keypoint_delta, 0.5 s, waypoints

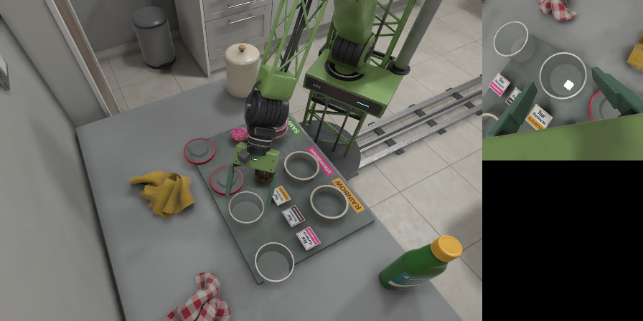R 17 744 403, -19 77 -61, -96 0 29, 104. Camera 834, 0 82 57, 100 0 0

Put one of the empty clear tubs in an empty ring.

R494524480499501499499501499
